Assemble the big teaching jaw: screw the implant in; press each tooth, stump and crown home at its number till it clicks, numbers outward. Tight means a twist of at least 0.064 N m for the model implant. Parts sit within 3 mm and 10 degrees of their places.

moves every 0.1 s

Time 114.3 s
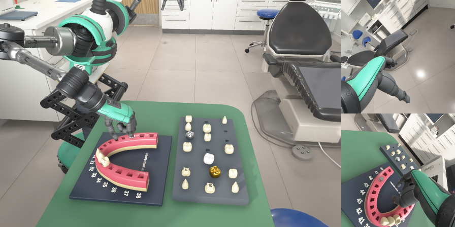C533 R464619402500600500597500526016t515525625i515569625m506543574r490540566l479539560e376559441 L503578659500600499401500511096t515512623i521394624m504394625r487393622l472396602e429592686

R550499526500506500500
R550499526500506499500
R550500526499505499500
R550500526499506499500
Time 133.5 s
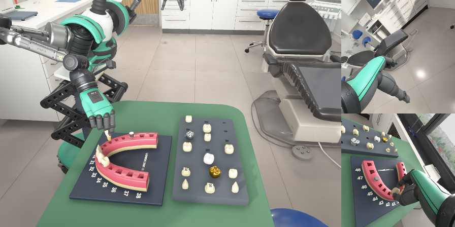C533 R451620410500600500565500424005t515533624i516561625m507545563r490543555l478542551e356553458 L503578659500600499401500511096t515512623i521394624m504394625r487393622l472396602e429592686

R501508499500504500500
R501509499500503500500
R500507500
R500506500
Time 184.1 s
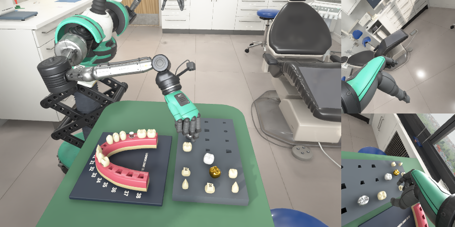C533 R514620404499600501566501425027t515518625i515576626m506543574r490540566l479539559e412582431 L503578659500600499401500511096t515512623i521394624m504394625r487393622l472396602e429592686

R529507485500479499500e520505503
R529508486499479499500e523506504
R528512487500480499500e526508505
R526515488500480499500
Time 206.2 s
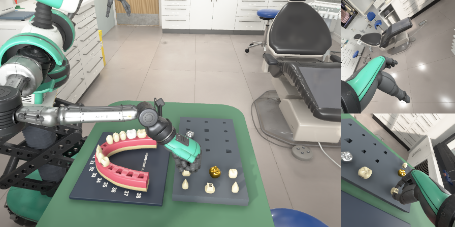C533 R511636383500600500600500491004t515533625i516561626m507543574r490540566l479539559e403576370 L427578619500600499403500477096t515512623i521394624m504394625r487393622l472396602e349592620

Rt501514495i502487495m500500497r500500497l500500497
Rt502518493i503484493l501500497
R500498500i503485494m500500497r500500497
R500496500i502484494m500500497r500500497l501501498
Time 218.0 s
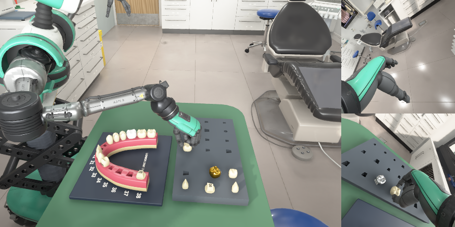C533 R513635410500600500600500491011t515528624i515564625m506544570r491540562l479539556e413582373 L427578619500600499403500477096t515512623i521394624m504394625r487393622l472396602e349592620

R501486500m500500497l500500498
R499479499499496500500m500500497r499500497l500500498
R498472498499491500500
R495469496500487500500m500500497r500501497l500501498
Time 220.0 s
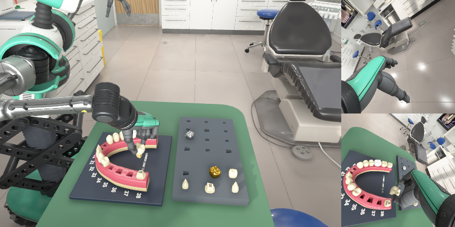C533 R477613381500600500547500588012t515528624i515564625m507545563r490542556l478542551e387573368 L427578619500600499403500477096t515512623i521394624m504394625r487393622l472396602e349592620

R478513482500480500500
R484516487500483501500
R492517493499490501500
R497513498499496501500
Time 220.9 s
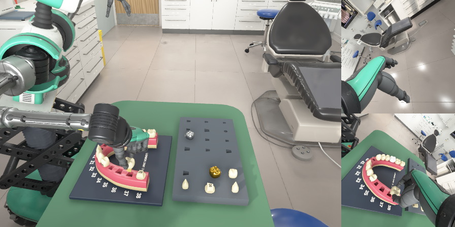C533 R472620376500600500529500596012t515528624i515564625m507545563r490542556l478542551e387573368 L427578619500600499403500477096t515512623i521394624m504394625r487393622l472396602e349592620

R499506499
R499508499500499500500
R500508500
R500510500
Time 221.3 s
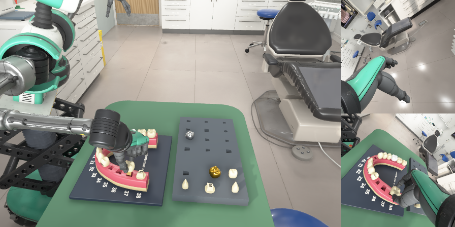C533 R471624376500600500527500596012t515528624i515564625m507545563r490542556l478542551e387573368 L427578619500600499403500477096t515512623i521394624m504394625r487393622l472396602e349592620

R501511500
R501511499
R501511499
R500510500
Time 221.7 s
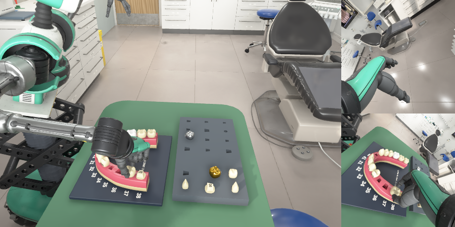C533 R472628376500600500527500596012t516528624i515564625m507545563r490542556l478542551e388573368 L427578619500600499403500477096t515512623i521394624m504394625r487393622l472396602e349592620

R500509500
R500511500
R500513500
hold
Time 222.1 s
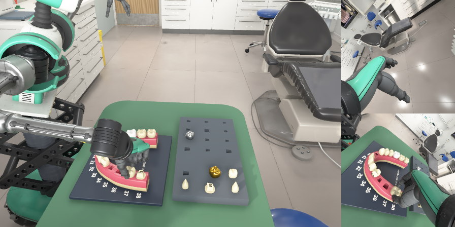C533 R472629376501600499528500596012t515527624i515564625m507545563r490542556l478542551e388573368 L427578619500600499403500478096t515512623i521394624m504394625r487393622l472396602e349592620

hold
R500508499
R500503499
R500499500
R500496500
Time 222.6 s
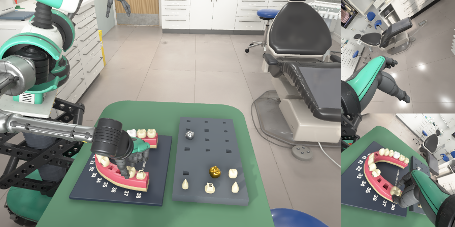C533 R472629376500600499527501596012t515527624i515564625m507545563r490542556l478542551e388573368 L427578619500600499403500477096t515512623i521394624m504394625r487393622l472396602e349592620

R500496500
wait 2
Rt501512497i502488497
Rt500504499i501496499
Rt500499500i500501500
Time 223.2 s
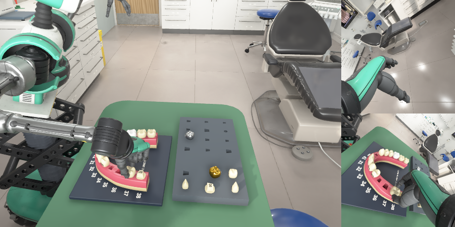C533 R472628376500600500527500596013t516527624i515564625m507545563r490542556l478542551e388573368 L427578619500600499403500477096t515512623i521394624m504394625r487393622l472396602e349592620

Rt500499500i500501500
Rt500499500i500502500
R500500500t500498500i500503500
Rt500496500i500505500m500499502r500499502l500499501
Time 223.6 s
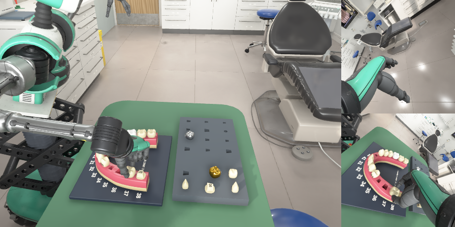C533 R472628376500600500527500596016t516525624i515567625m507545563r490542556l478542551e388573368 L427578619500600499403500477096t515512623i521394624m504394625r487393622l472396602e349592620

Rm500499506r500497503
Ri500503500m500498507r500499506l501498505
Rm500499507r500499504l501499503
R500499500m500500505r500500503l501499505
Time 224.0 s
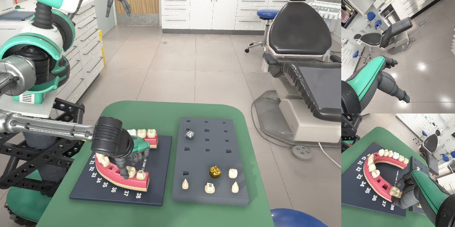C533 R472628376500600500527500596020t515522624i515571625m507543570r490540561l478540555e388573368 L427578619500600499403500477096t515512623i521394624m504394625r487393622l472396602e349592620

R500492500m500501504r500500502l500499504
R501484500500501500500r500500502l500499504
R505479499500505500500r500500502
R512479498500510500500r500500502
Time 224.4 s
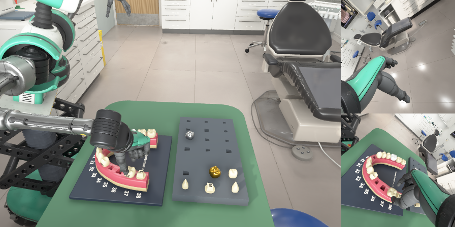C533 R472623376500600500529500596021t515522624i515571625m507544574r490540564l478539559e388573368 L427578619500600499403500477096t515512623i521394624m504394625r487393622l472396602e349592620

R520485497500515500500r500500502
R526492497500518500500t500503500i500498500
R529497497500520500500i500497500
R529499496500520499500t500509498i501492498m500500498r500500498l501501499
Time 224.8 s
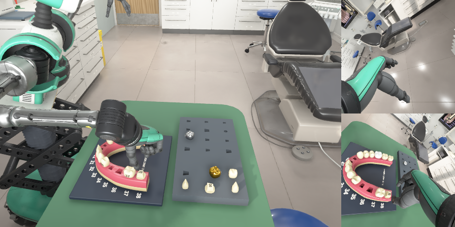C533 R482618375499600500552500586018t516524624i515570625m507544574r490540566l478539559e392573368 L427578619500600499403500477096t515512623i521394624m504394625r487393622l472396602e349592620

R529500496500520499500t500501500i500499500m499500500r500500501l501500500
R529501496500520500500t500506499i500495499m500500499r500500499l500500499
R529502496499519500500t499497501i499503501m500500501r500500501l500500501
R529502496499519499500m500500501
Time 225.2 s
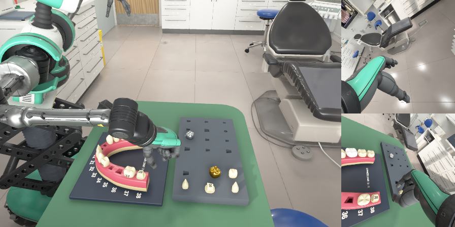C533 R493618373499600501571500571011t515529624i516566624m506544573r490540565l479539559e397574369 L427578619500600499403500477096t515512623i521394624m504394625r487393622l472396602e349592620

R529503496499520499500
R529503496499520499500t500498500
R529504496499520499500
R529504497500520499500
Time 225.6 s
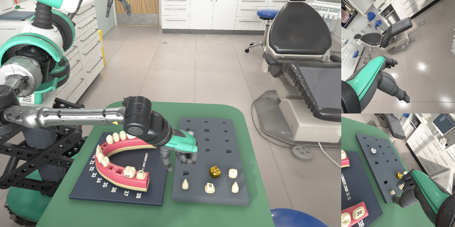C533 R506620371500600500589500546016t515525624i515569625m506544574r490540566l479539560e403576370 L427578619500600499403500477096t515512623i521394624m504394625r487393622l472396602e349592620

R528505497500520500500
R528506496499520500500
R528508496499520500500
R528510496499520499500
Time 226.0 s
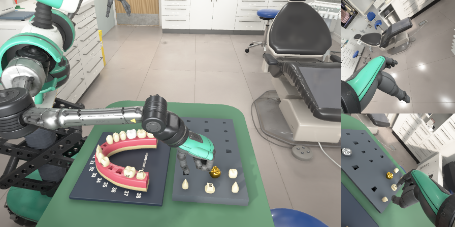C533 R517622370499600501598501519017t515525624i515569625m506544574r490540566l479539560e411579372 L427578619500600499403500477096t515512623i521394624m504394625r487393622l472396602e349592620

R526513496499520499500
R523515497499519499500
R515517498499514500500
R506516499499509500500
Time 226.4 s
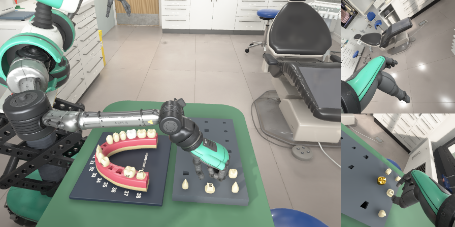C533 R527628369500600501600500494017t515525624i515569625m506544574r490540566l479539560e418583375 L427578619500600499403500477096t515512623i521394624m504394625r487393622l472396602e349592620

R501510499
hold
hold
hold
R500503500
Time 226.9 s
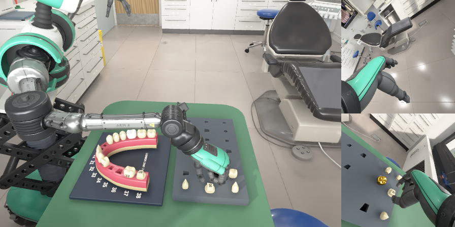C533 R527631368500600500600500491017t515525624i515569625m506544574r490540566l479539560e418583375 L427578619500600499403500477096t515512623i521394624m504394625r487393622l472396602e349592620

R500506499
R500510499
R500511500
R500510500
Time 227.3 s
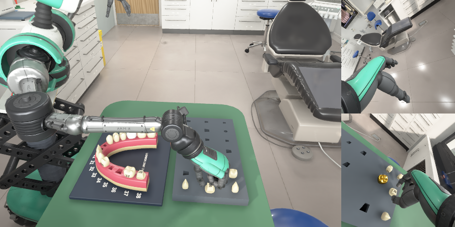C533 R527634368500600500600500491017t515525624i515569625m506544574r490540566l479539560e418584375 L427578619500600499403500477096t515512623i521394624m504394625r487393622l472396602e349592620

R500507500
hold
hold
hold
Rt500505500i500496500
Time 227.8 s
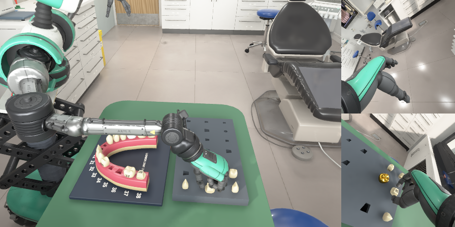C533 R527636368500600500600500491017t515525624i515569625m506544574r490540566l479539560e418584375 L427578619500600499403500477096t515512623i521394624m504394625r487393622l472396602e349592620

hold
Rt500505500i500495500
Rt500504500i500495500
Rt500503500i500495500
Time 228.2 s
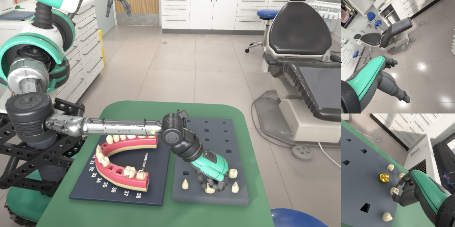C533 R527636368500600500600500491008t515530624i515564625m506544574r490540566l479539560e418584375 L427578619500600499403500477096t515512623i521394624m504394625r487393622l472396602e349592620

Rt500503500i500495500
Rt500504500i501495500
R500500500t500502499i500497499
Rt501508498i502491497m500500498r500500498l500500498
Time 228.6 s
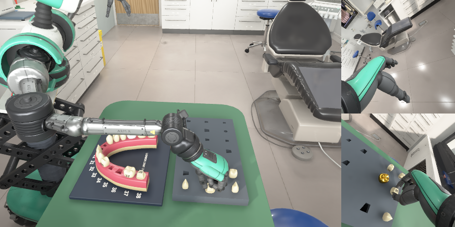C533 R527636368500600500600500491005t515532625i516560626m506544574r490540566l479539560e418584375 L427578619500600499403500477096t515512623i521394624m504394625r487393622l472396602e349592620

Rt501514495i502486494m500500497r500500497
R500499500t502517494i503484494m500500497r500500497l501500497
R500497500t502517494m500500497r500500497
R501492500m500500497r500500497l501501498
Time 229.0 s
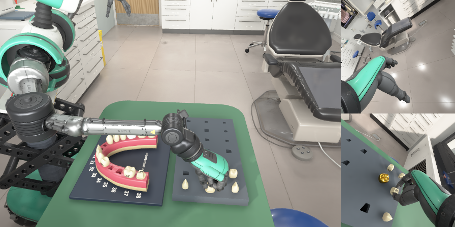C533 R527636368500600500600500491003t515533624i516559625m506544571r490540562l479539557e418584375 L427578619500600499403500477096t515512623i521394624m504394625r487393622l472396602e349592620

R500486500i502484494m500500497r500500497l501501498
R499477500500497500500m500500497r500500497l500500498
R495468501500491500500m500500497l500500498
R489463502500486500500m500500497r500501497l500500498
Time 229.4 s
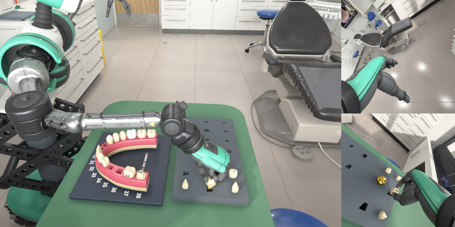C533 R526628368500600500600500496003t515533624i516559625m506544567r490540559l479540554e418583375 L427578619500600499403500477096t515512623i521394624m504394625r487393622l472396602e349592620

R480465503500482500500
R472470504500480500500m500500497l500501498
R466476505501480500500
R462483506501480501500t502516495m500501498r499501499
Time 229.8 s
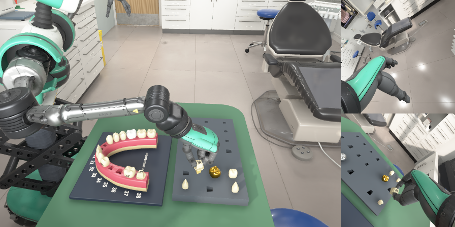C533 R518616370501600499598500519003t515533624i516559625m507544564r490541557l478541552e410578372 L427578619500600499403500477096t515512623i521394624m504394625r487393622l472396602e349592620

R460490507501479501500e471492491
R459496508501479501500
R458499507501479500500r500502499l500501499
R457501507501479501500
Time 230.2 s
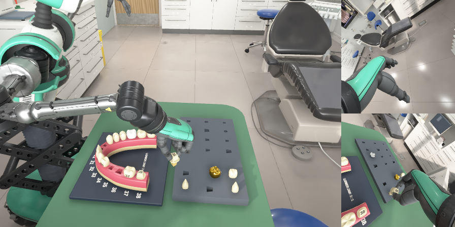C533 R500612373501600499587500549004t515533624i516559625m507545562r490542556l478541551e398575369 L427578619500600499403500477096t515512623i521394624m504394625r487393622l472396602e349592620

R457500507501480501500
R458500507501480501500
R458501507501479501500
R458502507501479501500
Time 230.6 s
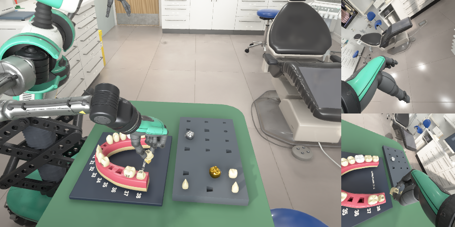C533 R483612376501600499570500572004t515533624i516559625m507545562r490543555l478542550e386573368 L427578619500600499403500477096t515512623i521394624m504394625r487393622l472396602e349592620

R458503507501480501500
R460507507501480501500
R464513506501480501500e482504502
R474518505501485501500
